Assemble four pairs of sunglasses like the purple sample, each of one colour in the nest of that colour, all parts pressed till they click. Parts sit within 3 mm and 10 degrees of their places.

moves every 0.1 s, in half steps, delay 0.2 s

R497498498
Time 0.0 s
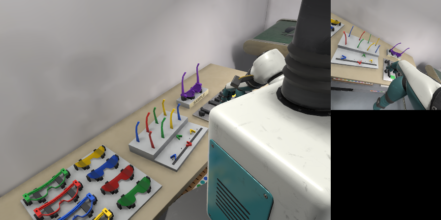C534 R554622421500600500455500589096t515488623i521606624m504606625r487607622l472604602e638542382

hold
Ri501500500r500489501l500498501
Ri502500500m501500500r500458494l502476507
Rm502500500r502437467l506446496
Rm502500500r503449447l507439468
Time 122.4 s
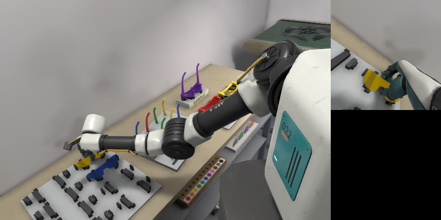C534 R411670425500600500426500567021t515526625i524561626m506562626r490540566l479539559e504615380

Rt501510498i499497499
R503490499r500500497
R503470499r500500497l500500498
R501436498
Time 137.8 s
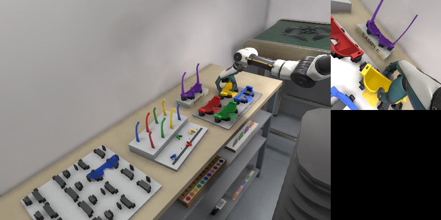C534 R576669536505600498411505545053t515513624i524581625m506581625r490541566l479539559e633611458

hold
Rt500506500i500495500m500495500
hold
Ri500495500m500495500
Rt500504500i500495500m500495500
Rt500504500i500495500m500495500
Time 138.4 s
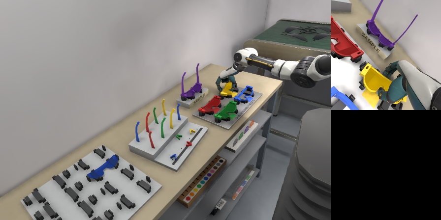C534 R576669536505600498411505545044t515518625i524576625m506577625r490541566l479539559e633611458

Rt500504500i500495500m500496500
Rt500504500i500495500m500496500
Rt500504500i500495500m500496500
Rt500505500i500495500m500496500
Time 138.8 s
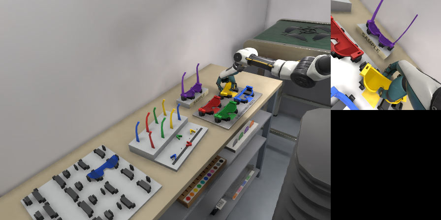C534 R576669536505600498411505545034t515522625i524570625m506572625r490541566l479539559e633611458

Rt500500499i500501500m500495500
Rt501506498i500498499m500499499r500500499
Rt501512497i499495498m500497498r500500497l500500498
Rt501516496i499492498m500495497l501500497
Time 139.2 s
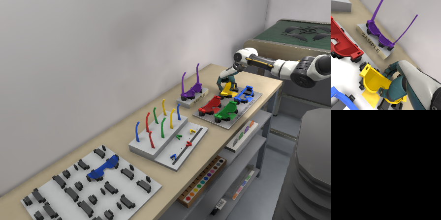C534 R576669536505600498411505545031t515522625i524569626m506569626r490541566l479539559e633611458

Rt501515497m500494498r500500497
Rt501514497r500500497l501501497
hold
R500488496r500500497l500500498
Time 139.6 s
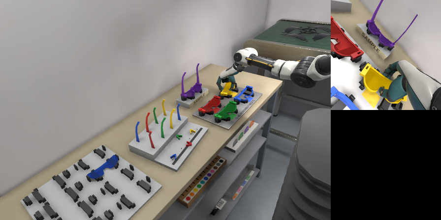C534 R576669536505600498411505545029t515525624i524568625m506569625r490540563l479539557e633611458

R500476496r500500497l500500498
R503472495502510501500
R505482491502524504500r500501497l500501498
R507490488503532507500
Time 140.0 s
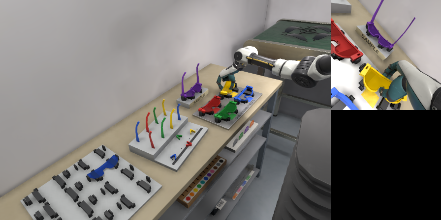C534 R575666536505600498411505546029t515525624i524568625m506569625r491540559l479540554e634611458

R507494488503536507500
R506496490501528505500r499501499l500501499
hold
hold
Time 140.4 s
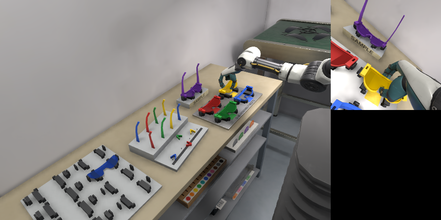C534 R577665535500600499425501566029t515525624i524568625m506569625r491541557l479541552e641615455

Rr500501499
hold
hold
hold
hold
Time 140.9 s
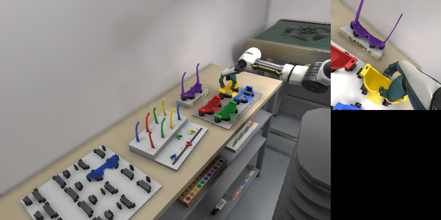C534 R577665534500600499426500568029t515525624i524568625m506569625r490543556l478542551e642616454

R501504498501504503500
R501512498
R502516497
R499512497
hold
R499498497500502500500
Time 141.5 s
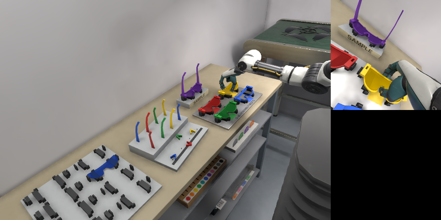C534 R577668534499600499428499569029t515525624i524568625m506569625r490543556l478542551e642617453

R501496498
hold
hold
Rt501510498i499494499m500495499
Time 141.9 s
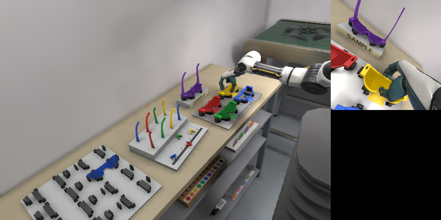C534 R577669534498600499428499569029t515525624i524568625m506569625r490543556l478542551e642617453

Rt500503500i500498500m500498500
Rt500499500i500501500m500501500
Rt500497500i500503500m500503500
Rt500496500i500505500m500505500
Rt500495500i500506500m500506500r500500503l500499501
Ri500504500m500504500r500499504l500498505
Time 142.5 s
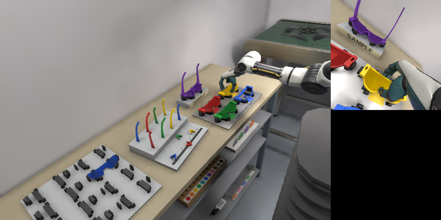C534 R577669535498600499428499569033t515523624i524570625m507570625r490543556l478542551e642617453

Rr500498507l500499504
Rr500499504l500499503
Rr500501503l500500502
R499494497r500500502
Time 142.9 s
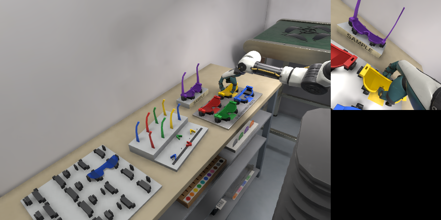C534 R577669535498600499428499569043t515518624i524575625m507576625r490541560l478540555e642617453

R499484497r500500502l501500502
R500472496
R503468495r500500502l500500502
R507470492500498500500r500499501l500500502
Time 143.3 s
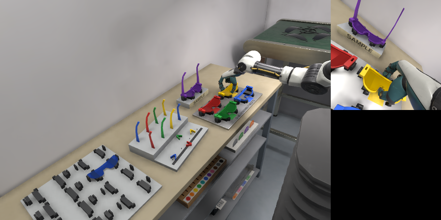C534 R577668535498600499428499569043t515518624i524575625m507576625r490541564l478540557e642617453

R517480482r500499501
R525490473501498498500l501499501
R524500475501496498500
R516508481
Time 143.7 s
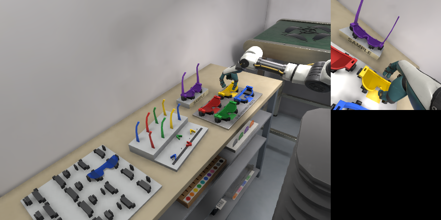C534 R579663533499600499427500569043t515518624i524575625m507576625r490540566l478540559e647616454

hold
R500502496
R499498497
hold
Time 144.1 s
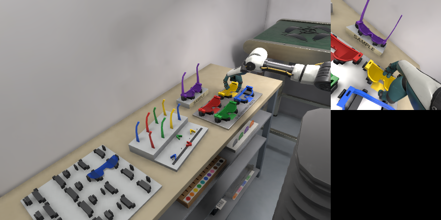C534 R582664529499600500426500568043t515518624i524575625m507576625r490540566l479539560e653616453

hold
R502506497
R500516496
R500522496
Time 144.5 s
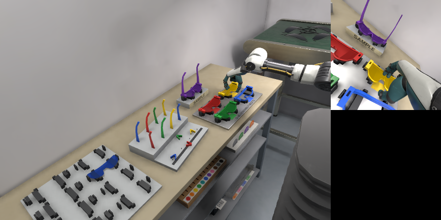C534 R582665529499600500426500568043t515518624i524575625m507576625r490540566l479539560e654616453

R500522496
R503532495m500501501
R504540493i500503501
R506540494m500503502
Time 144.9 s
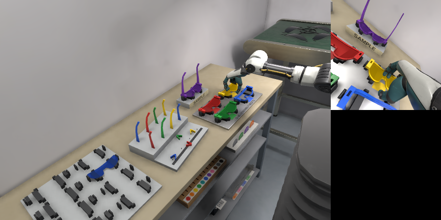C534 R582667529498600501426497567041t515518624i523574625m506574624r490540566l479539560e653617452

Ri501505501
R507538492493502491500i501506502m500504502
Rm500505502
R507538492i501507502
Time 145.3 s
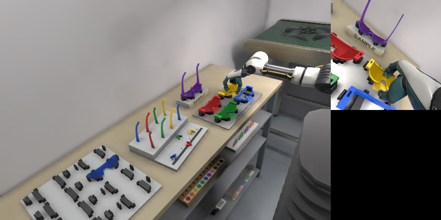C534 R582667529496600503426495567040t515518624i523572624m506573624r490540566l479539560e652617451

Ri501508502m500506503
R507534492i501509502m500507503
R506516494
R505492496i501509502m500507503
R500464500i501508501
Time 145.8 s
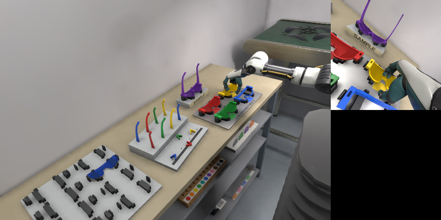C534 R582667529497600503426496567041t515518624i523574625m506574625r490540566l479539560e652617451

R497434501i500502500
R498406496i500496499m500498499
R499390495i499494499m500496498
R494382494m500496498
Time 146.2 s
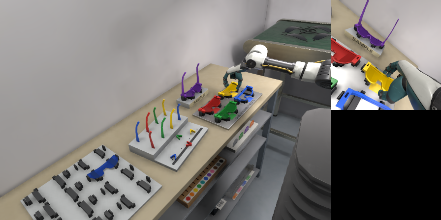C534 R582658530500600500427500568048t515518624i524581626m506581627r490540566l479539560e655614454

R485382494500506500500i500498500
R469392489500514500500
R449408484498522499500
R428432476498532499500
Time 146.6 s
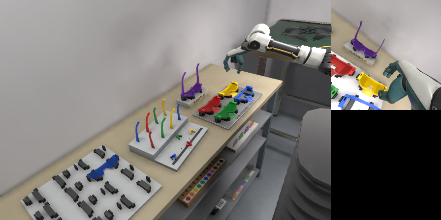C534 R580634529500600501429499570044t515517624i524576625m506576625r490540566l479539560e659604461

R412452471500540500500
R405472469500542500500
R407488468501542498500
R424496471501536498500
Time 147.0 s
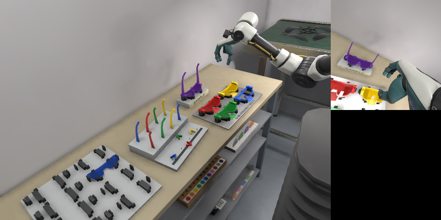C534 R564620524499600500449500586044t515517624i524576626m506576625r490540566l479539560e634612458

R446498477501526498500
R470498487
R491498495501504498500
hold
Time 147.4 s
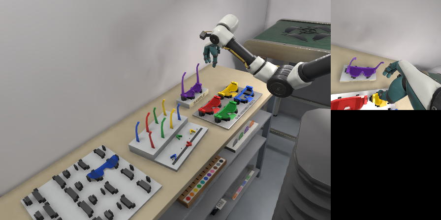C534 R550620519499600500470500595044t515517624i524576626m506576625r490540566l479539560e607613447

R500498496
hold
B503506506
B508515518
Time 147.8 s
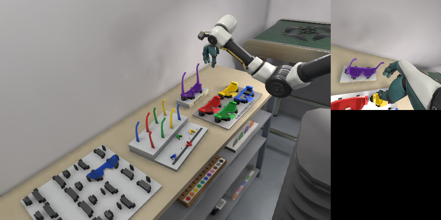C534 R549620519500600500471500596044t515517624i524576626m506576625r490540566l479539560e604613446

B513525530
B518536541
B523545550
B525551558
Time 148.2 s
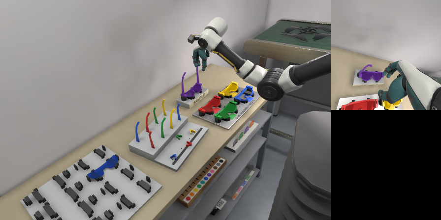C534 R532620510500600500465500594044t515517624i524576626m506576625r490540566l479539560e593613441

R498498499500500500500 B527556564
B528558566
B527557565
B526556564
